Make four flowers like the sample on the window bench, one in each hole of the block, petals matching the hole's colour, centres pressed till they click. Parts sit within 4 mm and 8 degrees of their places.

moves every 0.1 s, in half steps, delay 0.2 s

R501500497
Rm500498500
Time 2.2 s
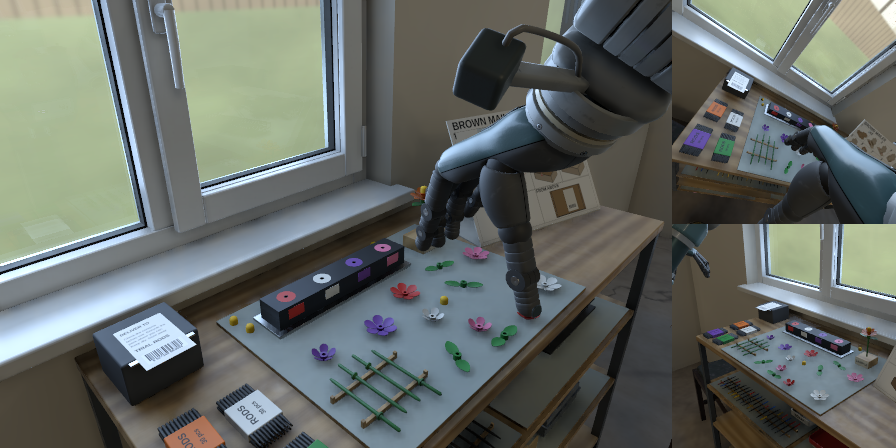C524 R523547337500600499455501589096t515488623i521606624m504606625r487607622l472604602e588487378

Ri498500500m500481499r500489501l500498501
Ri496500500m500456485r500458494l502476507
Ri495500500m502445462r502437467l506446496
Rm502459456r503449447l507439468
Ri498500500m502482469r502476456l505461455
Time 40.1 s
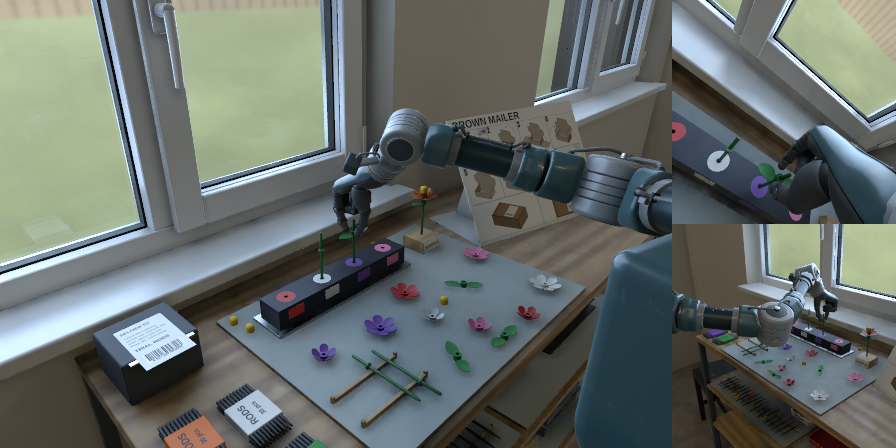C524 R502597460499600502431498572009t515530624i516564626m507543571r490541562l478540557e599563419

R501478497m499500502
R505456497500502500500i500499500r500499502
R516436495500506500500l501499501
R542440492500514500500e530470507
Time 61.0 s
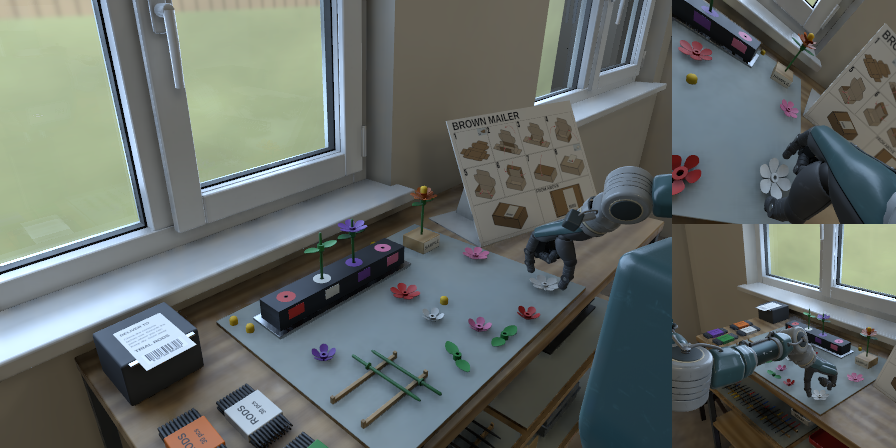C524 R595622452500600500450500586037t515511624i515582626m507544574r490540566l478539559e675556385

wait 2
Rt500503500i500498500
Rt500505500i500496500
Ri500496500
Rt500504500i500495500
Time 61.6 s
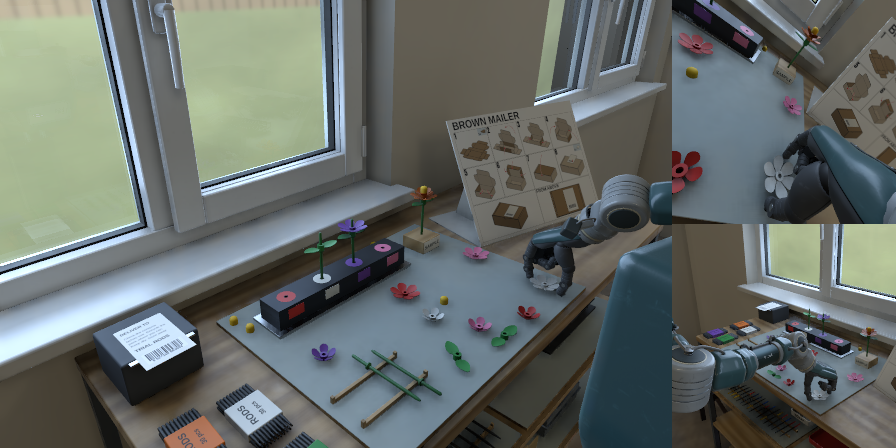C524 R595624452500600500450500586035t515512624i515581626m507544574r490540566l478539559e675557385

Rt500504500i500494500
Rt500504500i500494500
Rt500499500i500498500
Rt500504499i501495499m500500499
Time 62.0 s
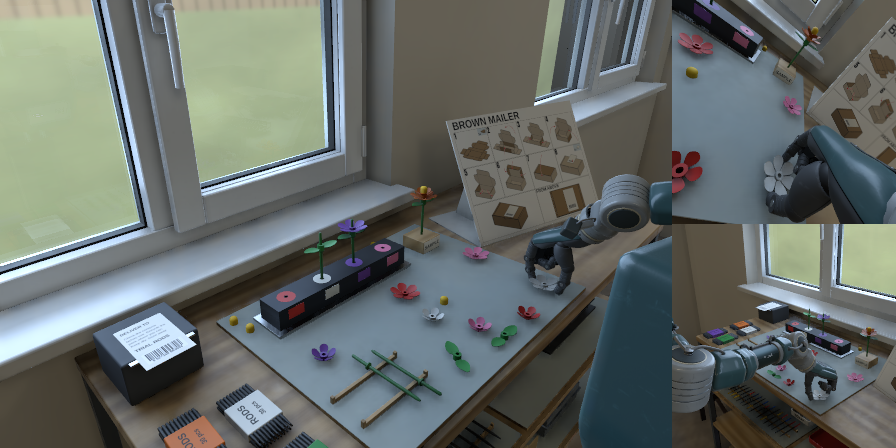C524 R595624452500600500450500586028t515517625i515576626m507544574r490540566l478539559e675557385

Rt500506499i501494499m500500497r500500497l501500497
Rt501508499i501493499
Rm500500497r500500497
Rm500500497r500500497l500500498
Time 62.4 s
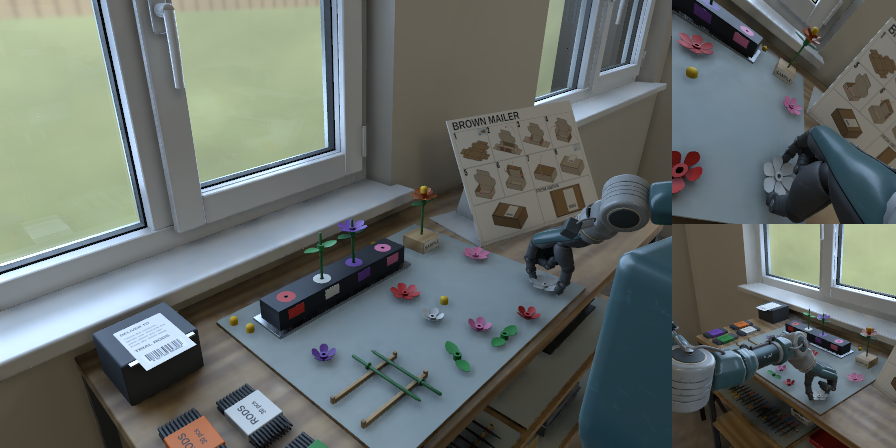C524 R595624452500600500450500586027t515517624i515574625m507544572r490540564l479539558e675557385

Rt500506499m500500497l500501498
R499496498
R496486498m500500497r500501498l500501498
R491470497
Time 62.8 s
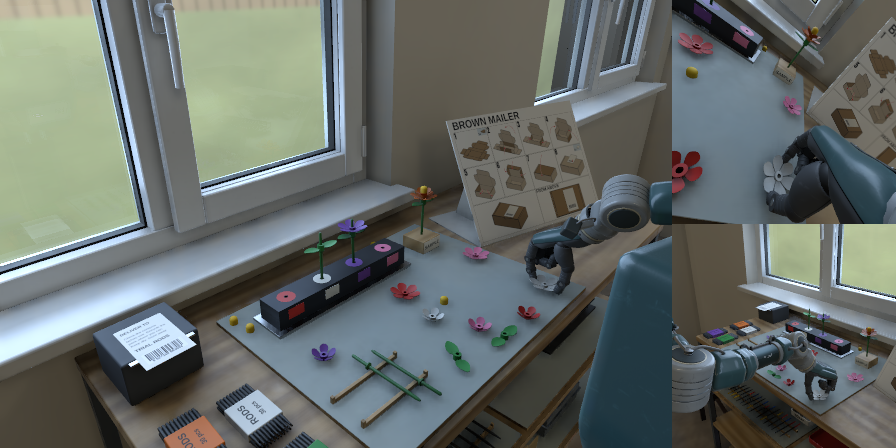C524 R595624452500600500450500586026t515518624i515574625m507544569r490540561l479540555e675557385

R472450494500498500500
R451436494500496500500e482500524
R427434494500494500500e467504540
R413438494500494500500e456512550
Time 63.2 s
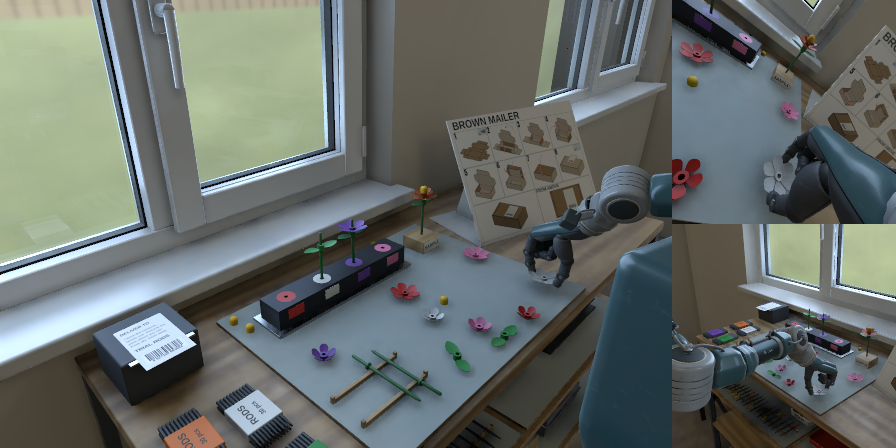C524 R592616452500600500449500586026t515518624i515574625m507544566r490541559l478541553e673557388

R406444491500494500500e445518555
R404450491500494500500
R402454492500494500500
R402458492502494499500
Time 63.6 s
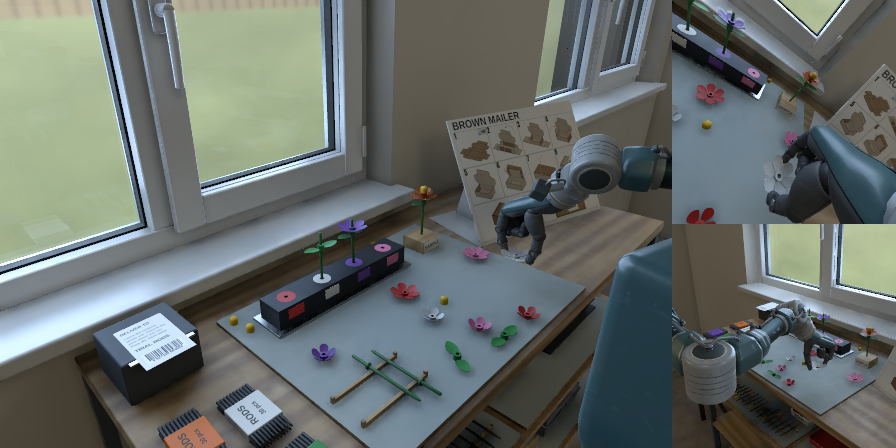C524 R574604451500600500445500584026t515518624i515574625m507544566r490541559l478541553e662560399

R400460493502494499500
R399462491500494500500
R398464492501492502500
R396466490501492502500
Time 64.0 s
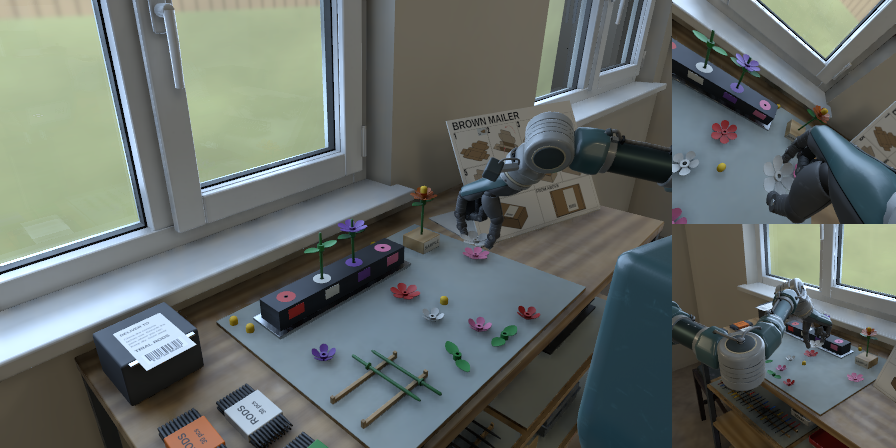C524 R553596450500600500442500581026t515518624i515574625m507544566r490541559l478541553e644562410

R396468490500494500500
R396470490500494500500e406486527
R395474492501494502500t501506500r500501499e404482521
R395474492501494502500
